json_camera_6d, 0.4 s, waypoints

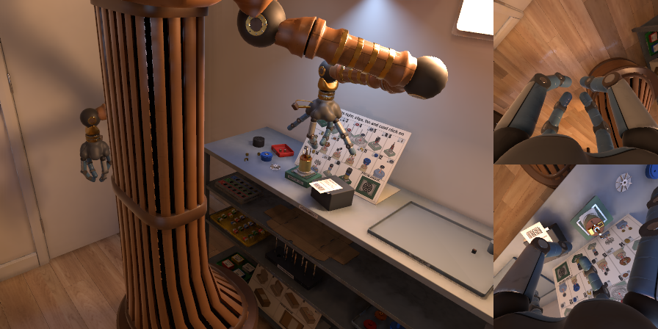R 279 -82 1502, -6 89 46, 70 -29 65, 27, tips 0 -23 179, 146 0 158, 0 23 179, -146 0 158. L -675 54 1766, -5 89 45, 63 -32 71, 30, tips 0 25 179, 24 0 179, 0 -25 179, -25 0 179. Base. Camera 1589, 5 -89 -45
{"right": {"position": [0.279, -0.082, 1.502], "rotation": [-0.708, -0.358, 0.608, 0.704, -0.288, 0.650], "gripper": 0.027, "thumb": [0.000, -0.023, 0.179], "index": [0.146, 0.000, 0.158], "middle": [0.000, 0.023, 0.179], "ring": [-0.146, 0.000, 0.158]}, "left": {"position": [-0.675, 0.054, 1.766], "rotation": [-0.774, -0.326, 0.543, 0.631, -0.322, 0.706], "gripper": 0.030, "thumb": [0.000, 0.025, 0.179], "index": [0.024, 0.000, 0.179], "middle": [0.000, -0.025, 0.179], "ring": [-0.025, 0.000, 0.179]}, "base": [0.000, 0.000, 0.000]}

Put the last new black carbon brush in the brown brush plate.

{"right": {"position": [0.386, -0.012, 1.427], "rotation": [-0.645, -0.374, 0.666, 0.762, -0.255, 0.595], "gripper": 0.027, "thumb": [0.000, -0.023, 0.179], "index": [0.146, 0.000, 0.157], "middle": [0.000, 0.023, 0.179], "ring": [-0.145, 0.000, 0.158]}, "left": {"position": [-0.675, 0.053, 1.765], "rotation": [-0.774, -0.326, 0.543, 0.631, -0.321, 0.706], "gripper": 0.029, "thumb": [0.000, 0.025, 0.179], "index": [0.025, 0.000, 0.179], "middle": [0.000, -0.024, 0.179], "ring": [-0.024, 0.000, 0.179]}, "base": [0.000, 0.000, 0.000]}
